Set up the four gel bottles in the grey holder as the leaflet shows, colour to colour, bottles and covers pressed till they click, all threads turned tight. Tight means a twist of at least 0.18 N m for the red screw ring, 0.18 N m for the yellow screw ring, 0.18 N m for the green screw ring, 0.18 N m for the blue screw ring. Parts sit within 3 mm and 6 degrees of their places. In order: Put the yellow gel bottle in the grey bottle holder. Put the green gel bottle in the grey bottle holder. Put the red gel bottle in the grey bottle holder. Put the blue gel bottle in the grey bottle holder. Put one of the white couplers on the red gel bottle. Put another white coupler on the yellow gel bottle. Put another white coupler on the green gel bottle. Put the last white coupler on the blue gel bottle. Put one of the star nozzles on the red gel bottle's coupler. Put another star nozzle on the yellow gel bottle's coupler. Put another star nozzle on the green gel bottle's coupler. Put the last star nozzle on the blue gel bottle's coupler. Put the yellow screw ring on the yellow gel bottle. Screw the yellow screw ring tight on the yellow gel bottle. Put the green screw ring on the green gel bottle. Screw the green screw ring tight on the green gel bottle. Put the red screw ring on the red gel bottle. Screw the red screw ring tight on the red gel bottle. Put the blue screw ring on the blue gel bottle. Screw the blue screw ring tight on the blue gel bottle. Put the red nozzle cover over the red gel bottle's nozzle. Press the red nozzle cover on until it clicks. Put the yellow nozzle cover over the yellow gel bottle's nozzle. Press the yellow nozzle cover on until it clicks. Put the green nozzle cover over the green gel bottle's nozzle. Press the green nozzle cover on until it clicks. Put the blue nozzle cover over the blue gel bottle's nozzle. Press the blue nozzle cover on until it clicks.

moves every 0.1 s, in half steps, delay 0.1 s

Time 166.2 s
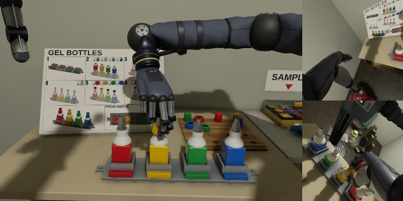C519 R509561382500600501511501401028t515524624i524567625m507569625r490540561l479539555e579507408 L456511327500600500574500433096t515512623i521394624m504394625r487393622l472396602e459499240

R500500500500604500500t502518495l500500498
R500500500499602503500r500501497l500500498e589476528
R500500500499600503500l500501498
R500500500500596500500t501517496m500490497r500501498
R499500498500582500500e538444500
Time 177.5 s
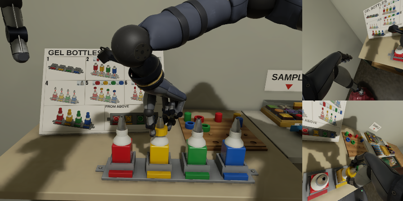C519 R508562382500600500566500576035t515520625i524569625m507571625r490543556l478541551e560488391 L456511327500600500574500433096t515512623i521394624m504394625r487393622l472396602e459499240

R501498502500422500500t500497500r500499504l500499503e532474517
R501500502500402500500t500499500r500498507l501497504
R500500500500394500500m499501500l501499505
R499498498500394500500r500500504e568478540
R502498499500394500500r500500502l500500503
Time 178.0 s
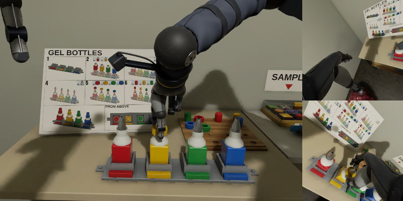C519 R508562382501600500479500598043t515517625i524576625m506576626r490541563l479539557e574481399 L456511327500600500574500433096t515512623i521394624m504394625r487393622l472396602e459499240

R502500499498392501500r500500502e588496545
R500500500498392501500l500500502
R500500500498394501500r500499501e588510537
R500500500498406501500r500499501
R500500500500418500500e550492511
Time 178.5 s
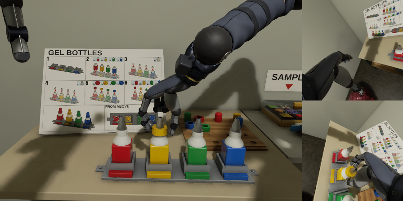C519 R509562382501600500407501536043t515517625i524576625m506576626r490540565l478539559e596482409 L456511327500600500574500433096t515512623i521394624m504394625r487393622l472396602e459499240

R500500500500426500500
R498498501498434501500
R499500503498440501500
R499500503500442500500e516552521
R498500501500440500500e516588528
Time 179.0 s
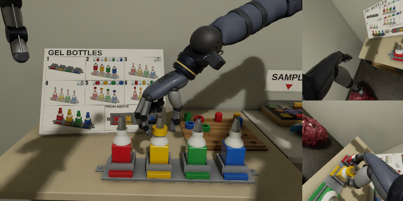C519 R508561382501600500403501476043t515517625i524576625m506576626r490540566l478539559e602486412 L456511327500600500574500433096t515512623i521394624m504394625r487393622l472396602e459499240

R501502502500434500500e505600523
R502500499498428501500e493602514
R502500499498422501500
R502502499500410500500
R500500500501398502500
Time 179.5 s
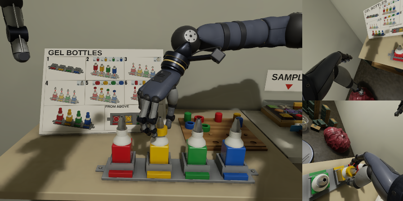C519 R509562382501600500442500419043t515517625i524576625m506576626r490540566l478539559e597508415 L456511327500600500574500433096t515512623i521394624m504394625r487393622l472396602e459499240

R500500500501394502500
R500500500500400500500
R500498500500416500500e425500468
R500498500502438499500
R500498500502468499500
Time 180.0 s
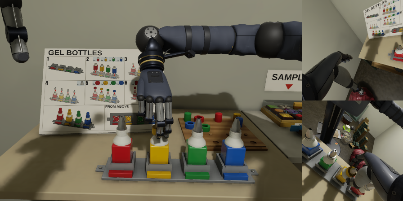C519 R509561382500600499520499402043t515517625i524576625m506576626r490540566l478539559e577512407 L456511327500600500574500433096t515512623i521394624m504394625r487393622l472396602e459499240

hold
hold
hold
hold
Rt500505500i500495500m500495500
hold
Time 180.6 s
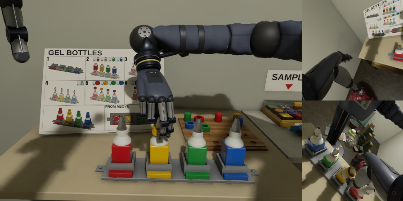C519 R509562382501600500524499403041t515518625i524575625m506575626r490540566l478539559e576512406 L456511327500600500574500433096t515512623i521394624m504394625r487393622l472396602e459499240

Rt500505500i500495500m500495500
Rt500505500i500495500m500495500
R500500500501498502500t500505500i500495500m500495500
Rt500499500i500495500m500499500
Rt501506498i499498499m500497498
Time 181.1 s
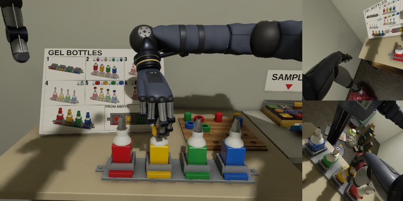C519 R509561382500600500525500403031t515522625i524568626m506569626r490540566l478539559e576512406 L456511327500600500574500433096t515512623i521394624m504394625r487393622l472396602e459499240

R500502500500504500500t501514497i499496499m500495498r500500498l501500498
R500502500500524500500t501515497r500500497
R502500499500550500500t501512498l501501497
R502500499500576500500t501512497i499494498m500493498r500500497e567496531
R500500500500592500500t501513497i499493498r500500497l500500498
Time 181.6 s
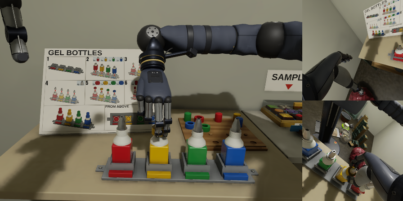C519 R509562381500600500490500400029t515525624i524568625m506569625r490540562l479540556e585512411 L456511327500600500574500433096t515512623i521394624m504394625r487393622l472396602e459499240

R500500500500598500500t502515496m500492497l500500498e582484528
R499500498500600500500t502517496i499492498m500492497r500500497l500500498
R499500498500596500500l500501498e564466514
R500500500500590500500r500501497l500501498e546448506
R498500501499582503500l500501498e528440499
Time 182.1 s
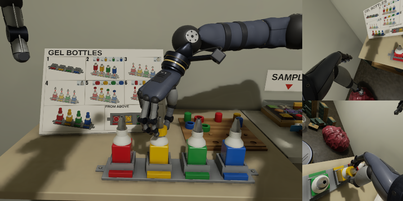C519 R509562382501600501416501445028t515525624i524568625m506568625r491540558l479541553e603503415 L456511327500600500574500433096t515512623i521394624m504394625r487393622l472396602e459499240

R498500501499574503500
R498500501500570500500r499501499l500501499e502470496
R498500501499572498500e496504500
R498500504500574500500
R499500503500580500500r500502499
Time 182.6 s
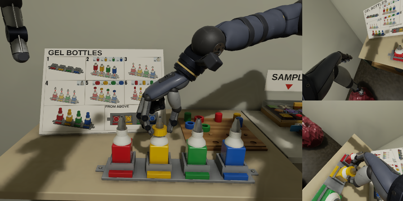C519 R508562382501600500401501510028t515525624i524568625m506568625r490542557l478542551e603498415 L456511327500600500574500433096t515512623i521394624m504394625r487393622l472396602e459499240

R501500502500582500500
R500502500501574502500
R500502500501556502500
R500500500500530500500
hold
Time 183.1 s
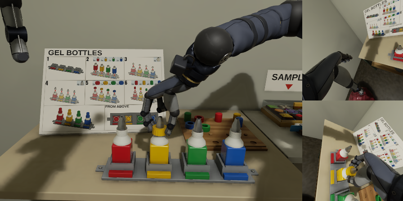C519 R508562382500600500421500562028t515525624i524568625m506568625r490543556l478542551e594498413 L456511327500600500574500433096t515512623i521394624m504394625r487393622l472396602e459499240

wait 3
Rt501511498i499495499m500495499
Rt500503500i500499500m500499500
Rt500499500i500501500m500501500
R500502500500494500500t500498500i500502500m500502500
R500502500500474500500t500497500i500504500m500503500
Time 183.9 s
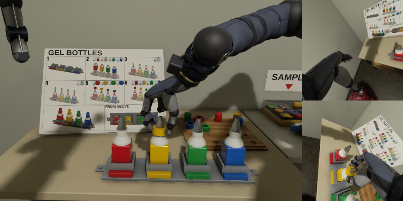C519 R508562382500600500421500562031t515523625i524569625m506570625r490543556l478542551e594498413 L456511327500600500574500433096t515512623i521394624m504394625r487393622l472396602e459499240

R500500500500450500500t500495500i500506500m500505500r500499501l500500501e536498508
R501498502500434500500m500505500r500498504l501498503
R503498501500424500500r500499503l501497504e545490507
R502500499499422498500r500499506l500499504
R500498500498426501500l500500503
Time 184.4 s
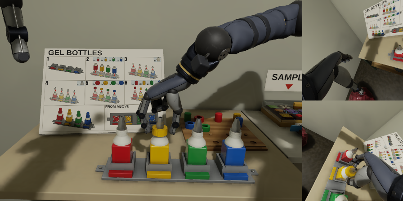C519 R509562382501600501401501512042t515518625i524575625m506576625r490542559l479540555e604497415 L456511327500600500574500433096t515512623i521394624m504394625r487393622l472396602e459499240

R497500499498428501500i499500500l500500503
R500500500499432503500r500500502
R500500500499434503500r500500502l500500502
R502500499500448500500
R501500497500472500500r500500502l501500501e490508499
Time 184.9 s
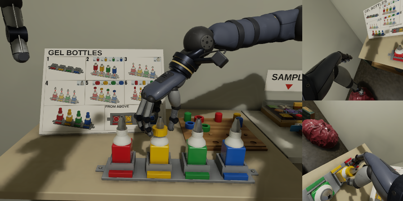C519 R508562382500600500413500451043t515518625i523575625m506576625r490541565l478540559e604504416 L456511327500600500574500433096t515512623i521394624m504394625r487393622l472396602e459499240

Rr500499501
Rl501499501
hold
Rt500506500i500496500m500495500
hold
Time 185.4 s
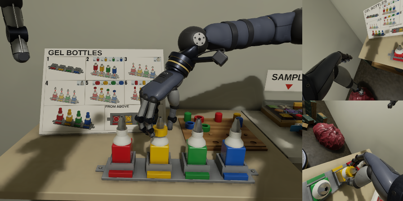C519 R508562382500600500417500445041t515519625i523574625m506575625r490540566l479539560e603503415 L456511327500600500574500433096t515512623i521394624m504394625r487393622l472396602e459499240

Rt500506500i500496500m500495500
Rt500505500i500496500m500495500
R501500502500498500500t500505500i500496500m500495500
Rt500500499i500496500m500500499
R500500500t501508498i500498499m500496498l500500499
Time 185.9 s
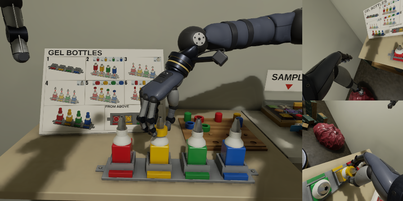C519 R508562382500600500417500444031t515523625i524569625m506569626r490540566l479539560e603503415 L456511327500600500574500433096t515512623i521394624m504394625r487393622l472396602e459499240

Rt502523493i499492498m500489496r500501498l500500498
Rt503531490i499488496m500486495r500500497l500500497
Rt502528490i498487496r500500497l501500497
R500498500500508500500t502527491m499486495r500500497
R500500500502530499500r500500497l501501497
